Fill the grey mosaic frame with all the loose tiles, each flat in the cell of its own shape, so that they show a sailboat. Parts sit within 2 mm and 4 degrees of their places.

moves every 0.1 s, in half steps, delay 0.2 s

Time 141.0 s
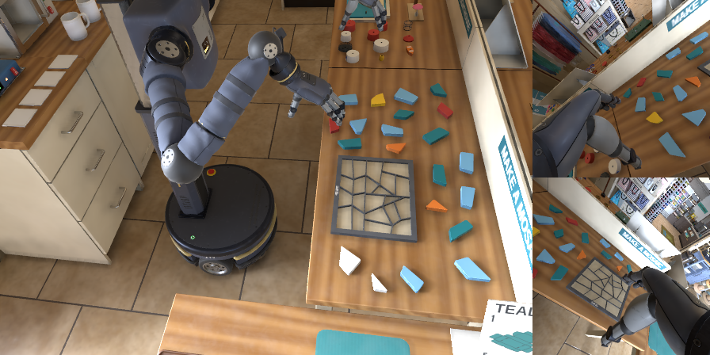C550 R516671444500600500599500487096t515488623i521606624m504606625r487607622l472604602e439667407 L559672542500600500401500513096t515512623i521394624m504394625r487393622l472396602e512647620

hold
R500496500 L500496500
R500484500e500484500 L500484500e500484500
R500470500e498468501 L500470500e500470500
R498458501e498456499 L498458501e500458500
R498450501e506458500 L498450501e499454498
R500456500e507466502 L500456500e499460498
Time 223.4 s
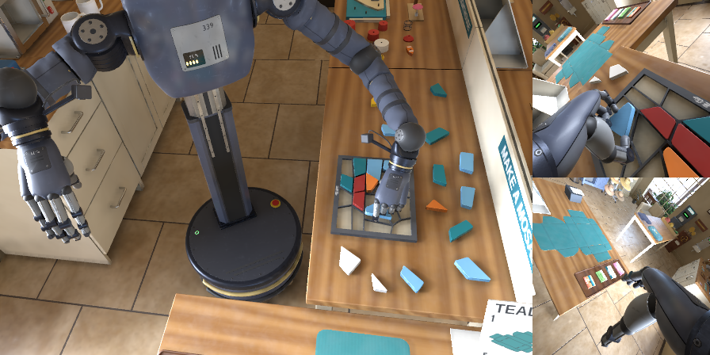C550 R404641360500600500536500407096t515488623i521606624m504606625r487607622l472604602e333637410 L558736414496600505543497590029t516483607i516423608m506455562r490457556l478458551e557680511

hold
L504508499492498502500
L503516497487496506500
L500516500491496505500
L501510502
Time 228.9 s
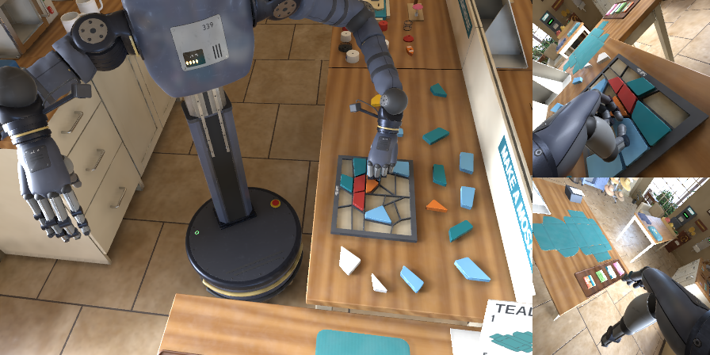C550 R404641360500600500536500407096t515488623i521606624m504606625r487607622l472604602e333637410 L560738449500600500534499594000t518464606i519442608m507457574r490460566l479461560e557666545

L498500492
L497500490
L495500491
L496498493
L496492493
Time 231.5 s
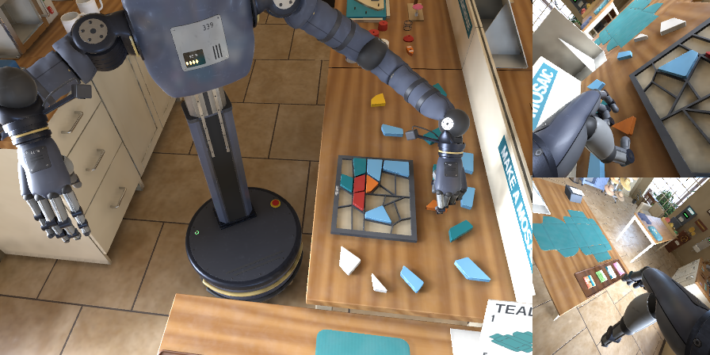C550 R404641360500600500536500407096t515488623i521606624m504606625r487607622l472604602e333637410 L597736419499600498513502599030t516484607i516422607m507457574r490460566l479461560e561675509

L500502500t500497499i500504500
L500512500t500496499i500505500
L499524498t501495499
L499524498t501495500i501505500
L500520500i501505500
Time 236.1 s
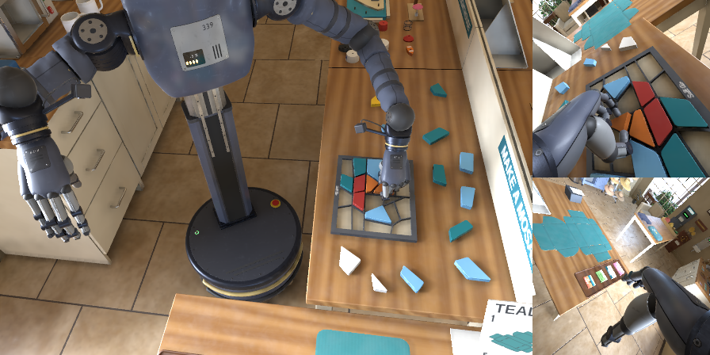C550 R404641360500600500536500407096t515488623i521606624m504606625r487607622l472604602e333637410 L563739434491599510505491599015t517474607i517433608m507455562r490457556l478458551e559674530

L500484500t499504501i499497500
L502482501499498498500t499505501i499496500
L511484503499488498500t499508501i499490500m500501505r500502504l500501504
L527486507501476496500m500502507l500501503
L552490515500452492500m500501508r500502507l501502506e485506521
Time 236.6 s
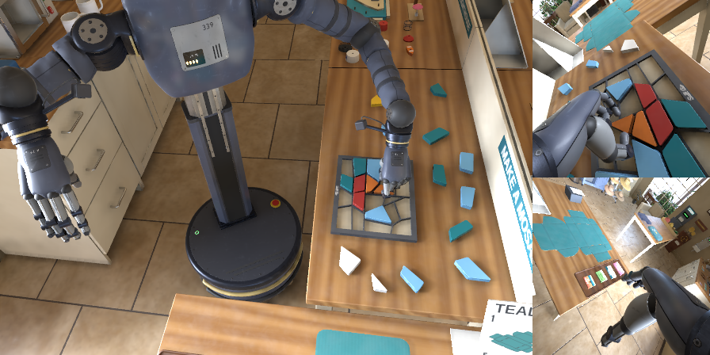C550 R404641360500600500536500407096t515488623i521606624m504606625r487607622l472604602e333637410 L564736435491599510505491599021t517479607i517430608m507455562r490457556l478458551e559672531

L572494522499430490500m500500506r500501504l500500503e471522524
L582498525499422490500m500500505r500500504l500500503e464534514
L584498525499420490500r500500502l500500502
L585500524499420490500r500500502
L585502524499420488500r500500502
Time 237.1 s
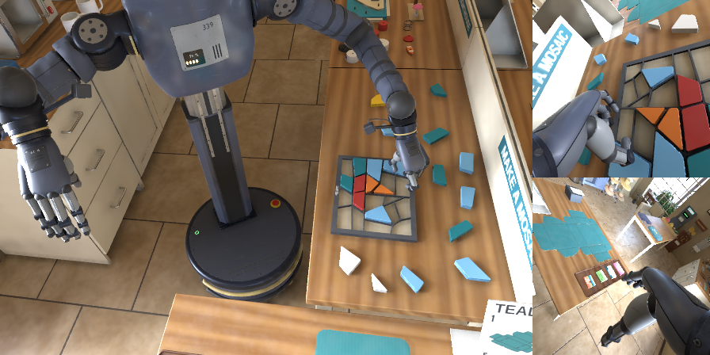C550 R404641360500600500536500407096t515488623i521606624m504606625r487607622l472604602e333637410 L579733439494600506456492589031t516485608i516421608m507456572r490459563l478460556e554675536

L584506525497420490500l500500501
L579510524496422493500r500501501
L559514517496442493500
L536514509498464494500l501501501
L516510504
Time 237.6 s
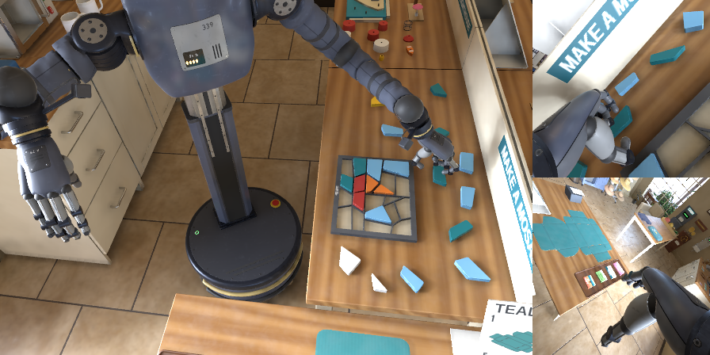C550 R404641360500600500536500407096t515488623i521606624m504606625r487607622l472604602e333637410 L602734446500600500406499534031t516485608i516421608m507457574r490459566l478460559e545687528

L504504501502496499500
hold
L498500501500500500500
L500502500t500497499i500504500
L500512500t500496498i500505499
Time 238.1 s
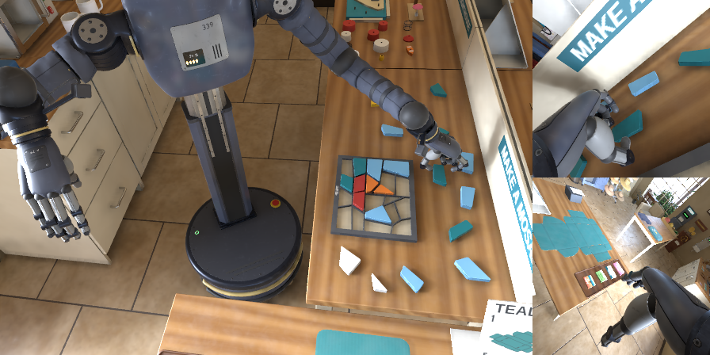C550 R404641360500600500536500407096t515488623i521606624m504606625r487607622l472604602e333637410 L607736447502600500402502518031t516485608i516421608m507457574r490460566l479461560e544690523

L498524501499498498500t500496499
L498526501t501495500i501505500
L500520500t501496500i501505500
L502510499i501505500
Lt500498500i500505500
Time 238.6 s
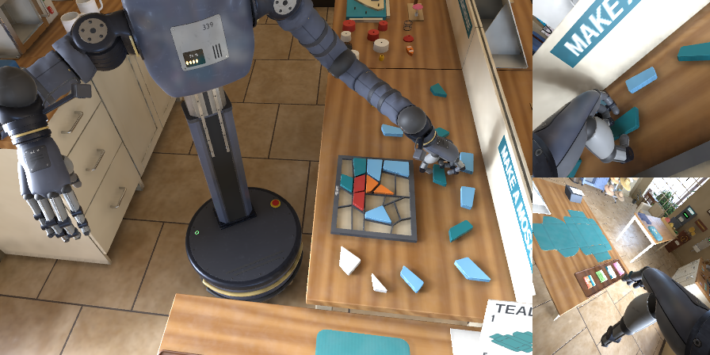C550 R404641360500600500536500407096t515488623i521606624m504606625r487607622l472604602e333637410 L607740447502600500402502518024t516480607i516427607m507457574r490460566l479461560e542691523

L500500500i500505500
Lt500497500i500505500
Lt500500499i500501499
Lt500497499i500502499m500500499r500500499l500500499
Lt500495498i501505497m500500497r500500497l500500497
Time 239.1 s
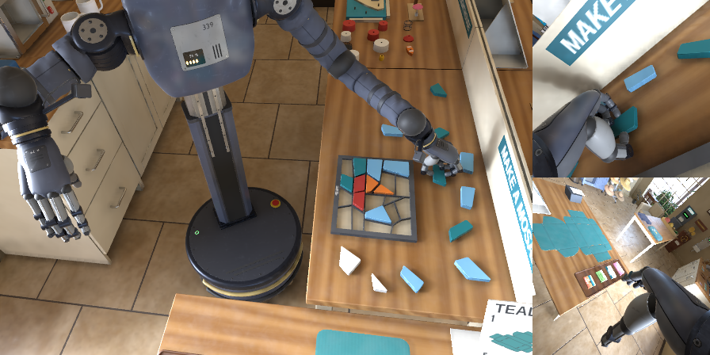C550 R404641360500600500536500407096t515488623i521606624m504606625r487607622l472604602e333637410 L607742447503600500402503517017t517477606i517433608m507457574r490460566l479461560e542691522

Ll501500497
Lt500494498i501507497m500500497r500500497
Lm500500497r500500497l501499497
L500498500m500500497
L500492500m500500497r500500497l500500498
L498484501m500500497r500500497l500500498
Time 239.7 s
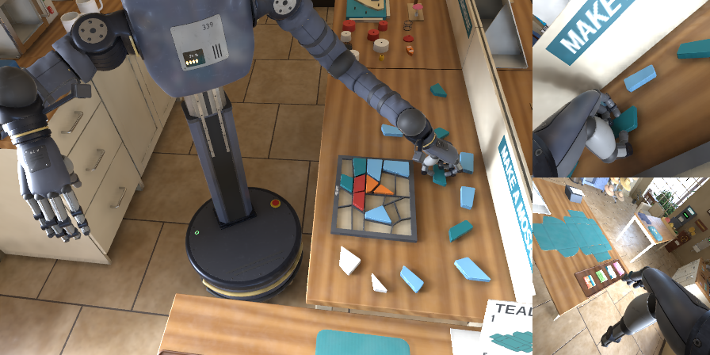C550 R404641360500600500536500407096t515488623i521606624m504606625r487607622l472604602e333637410 L607742447503600500402503517015t517475607i517433607m507457569r491460561l479460555e542691522

L482472503
L458466507501498498500m500500497r500499498l500499498
L421470513503498495500e472508535
L387478519504498493500e456514543
L373488522504498491500i501508498m500499498r499499499l500499499e442520539
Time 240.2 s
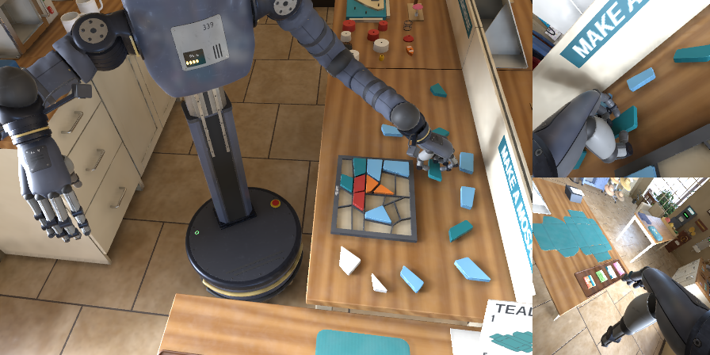C550 R404641360500600500536500407096t515488623i521606624m504606625r487607622l472604602e333637410 L601735448504600500401504517015t517475607i517433608m507456565r491460558l479460552e541691525

L371498521504496491500e436520532
L371502521506496492500e437518526
L373502520506498492500t501495498m500499500r500499499e434516522
L373504520504498493500e431514519
L377506521504496493500e434512516
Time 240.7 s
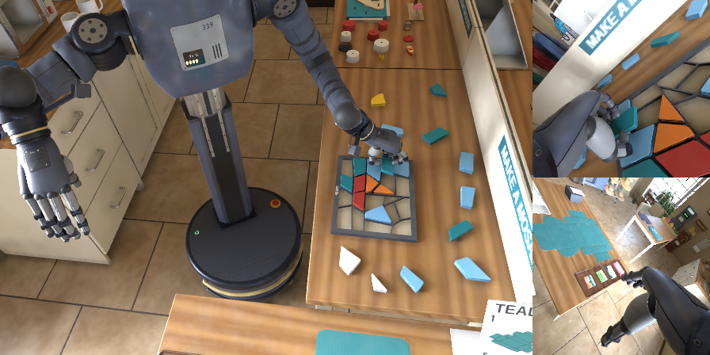C550 R404641360500600500536500407096t515488623i521606624m504606625r487607622l472604602e333637410 L566733454513599504402512514015t517475607i517433608m507455563r490459557l478459551e525696535

L409508515504498493500
L444510507
L476508502
L494504502
hold
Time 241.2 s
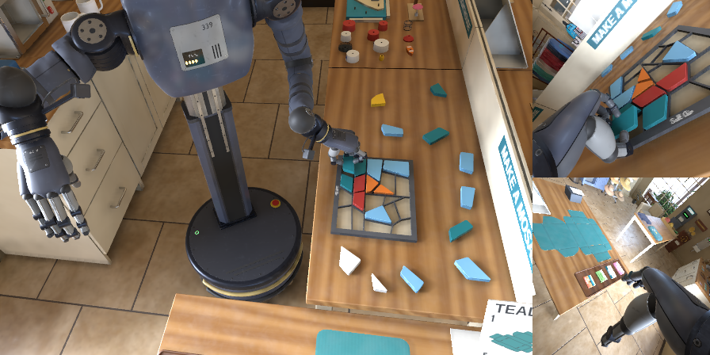C550 R403641360500600500536500407096t515488623i521606624m504606625r487607622l472604602e333637410 L542735458519598507402518513016t518475607i517433608m507455563r490458556l478459551e510699539

hold
L500508500
L500516500499502502500
L500516500
L501512502
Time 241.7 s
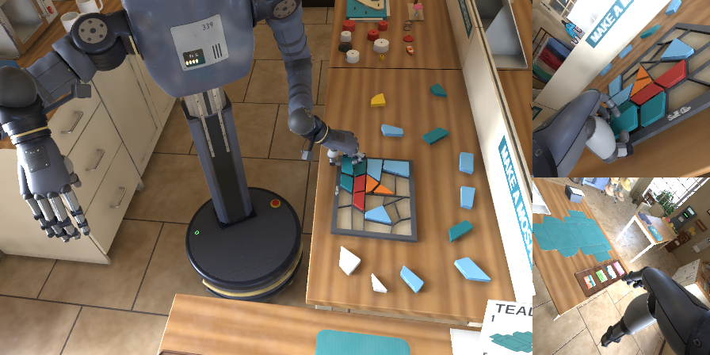C550 R404641360500600500536500407096t515488623i521606624m504606625r487607622l472604602e333637410 L542736458518598507402517513016t518475607i517433608m507455563r490458556l478459551e510699539

L498508501
hold
L498500499
L499500498502500501500
hold
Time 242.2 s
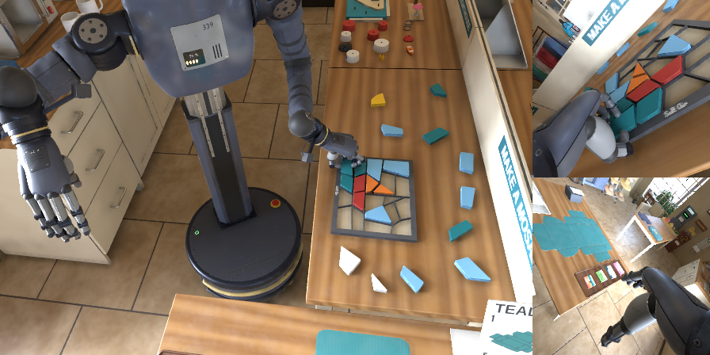C550 R404641360500600500536500407096t515488623i521606624m504606625r487607622l472604602e333637410 L542739458517598506402516514016t518475607i517433608m507455563r490458556l478459551e509698540

hold
hold
L500498500t499496498i501506497r500499500
L500494500t500499499i500502499
L500484500t500501500i500499500r500501500
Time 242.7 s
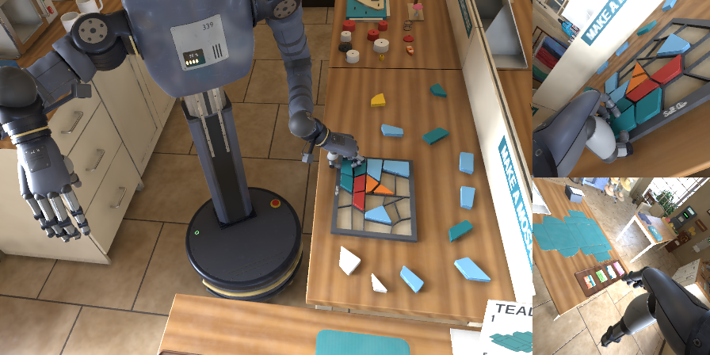C550 R404641360500600500536500407096t515488623i521606624m504606625r487607622l472604602e333637410 L542739458517598507402516514016t517475607i517433608m507455563r490458556l478459551e509699539

L500476500t500503500i500498500r500501500
L500476500t500504501i500497500
L501478502t499505501i499496500
L508482514500504500500t498510504i498488502m500501505r500501504l500500503e517490518
L518484535501508502500t497513510i498483512m500502507l500501503
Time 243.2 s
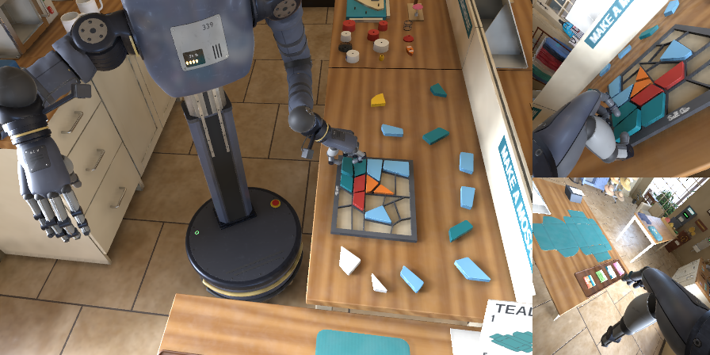C550 R404641360500600500536500407096t515488623i521606624m504606625r487607622l472604602e333637410 L541734458517598507402516514021t517478607i517430608m507455563r490459556l478459551e509699539

L533490566502514506500t498511510i499487511m500502507r500501507l501502506
L546492591500522508500t498506507m500500506l500502504
L551494602500524506500t498502502m500500504r500500504l500500503
L549498603500524506500t499500501m500500503l500500502e546362614
L548500601500526506500t501500500r500500502e535350598
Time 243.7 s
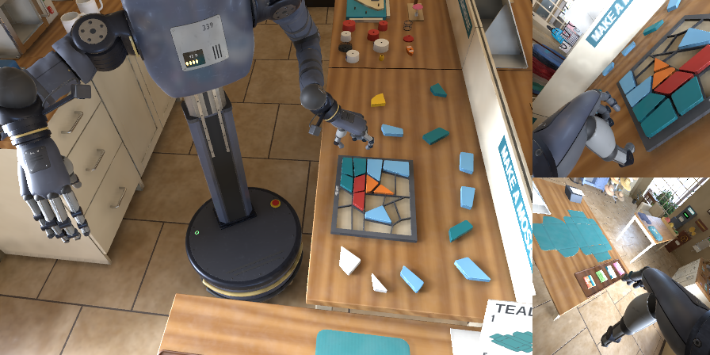C550 R404641360500600500536500407096t515488623i521606624m504606625r487607622l472604602e333637410 L550731474513599506405511527043t514493619i515413620m507457572r490460564l479461557e517687556

L547500595500524508500e480380580
L542500586500520506500l500500501e397450555
L538498579499518504500e357500531
L536498579499518502500e374514510
L539500583497520503500e409508500
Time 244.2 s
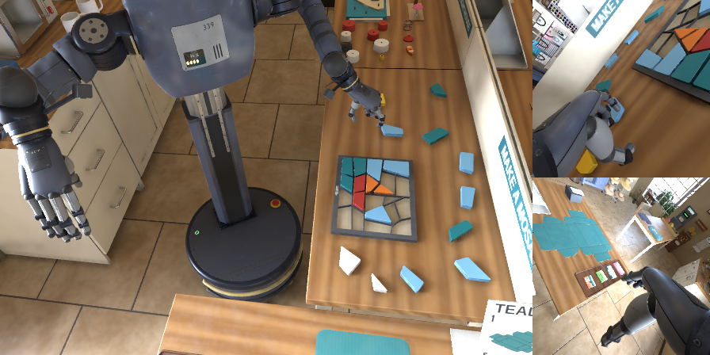C550 R404641360500600500536500407096t515488623i521606624m504606625r487607622l472604602e333637410 L562731500507600503412505548043t515493619i515413620m507457574r490460566l479461559e514656581

L545502587497522505500e441504497
L547504589497522505500e470504496
L547508589497522505500e496502499
L537510573499518504500e508506498
L523512548499514502500e507514494
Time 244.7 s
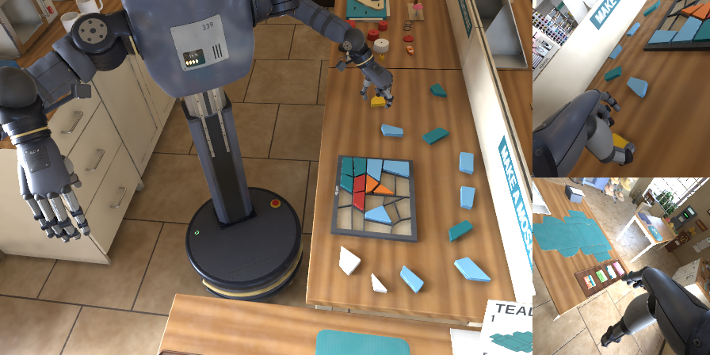C550 R404641360500600500536500407096t515488623i521606624m504606625r487607622l472604602e333637410 L574731524503600500423502564043t515493619i515413620m507457574r490460566l478461559e492658582

L513510523e502514493
L504506507
hold
hold
hold
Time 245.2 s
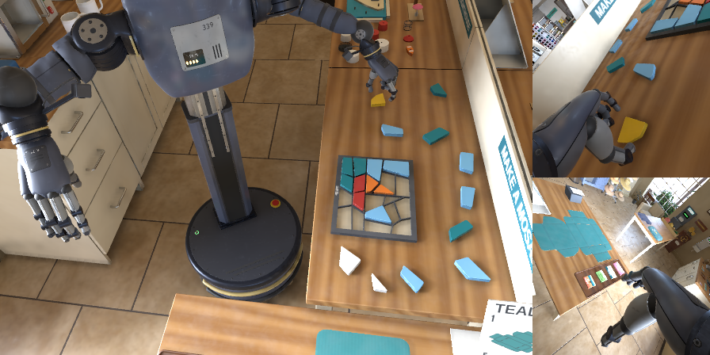C550 R404641360500600500536500407096t515488623i521606624m504606625r487607622l472604602e333637410 L579733533501600499428502570043t515493619i515413620m507457574r490460566l478461559e494660581

hold
L498518501t500497496i500505492e494524487
L498538499500502500500t500495492e489544476
L499540498i500504492e494536479
L500530500t501496493i501504494e501520487
L500516500t501495495i501505496e502510493
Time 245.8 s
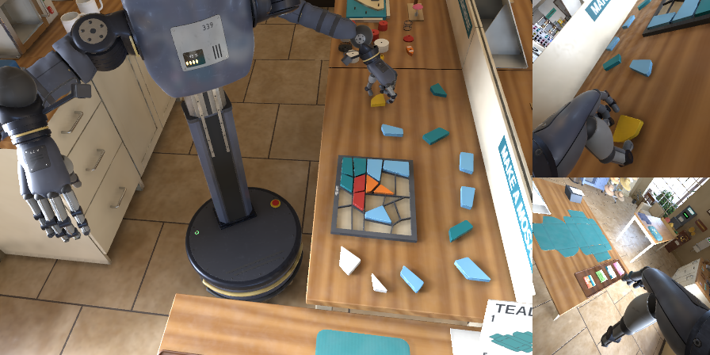C550 R404641360500600500536500407096t515488623i521606624m504606625r487607622l472604602e333637410 L578739533501600499429502570036t515489613i515419613m507457574r490460566l478461559e492665579

Lt501496496i501505498
Lt501495498i500504499
L500500500t500499500i500500499
Lt500497500i500502499m500500499r500500499l501500499
Lt500495500i501505499m500500497r500500497l501500497
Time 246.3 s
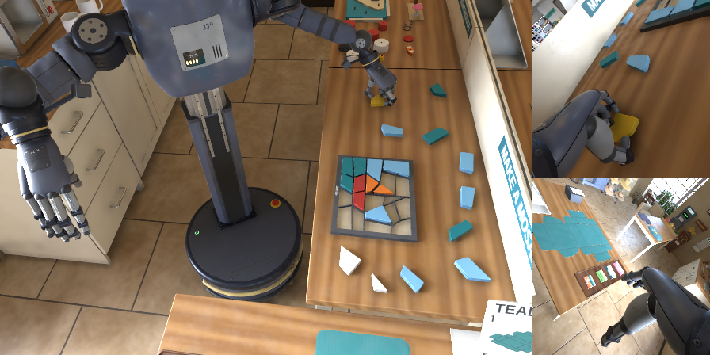C550 R404641360500600500536500407096t515488623i521606624m504606625r487607622l472604602e333637410 L578742533501600499429502570028t516484607i516423608m507457574r490460566l478461559e492668577

Lt500494499
Lt501492498i501508498m500500497r500500497
Lm500500497r500500497l500500498
Lm500500497l500500498
L500498500t500493498m500500497r500500497l500499498
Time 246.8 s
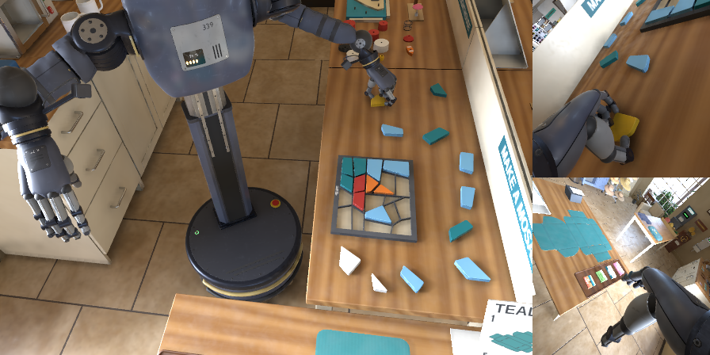C550 R404641360500600500536500407096t515488623i521606624m504606625r487607622l472604602e333637410 L579742533501600499429502570027t516482607i516424608m507457570r491460563l479461556e492668577

L500492500m500500497r500500497l500499498
L499484498
L500474484m500500497r499499498l500499498
L498466461501502502500
L496470424501504502500
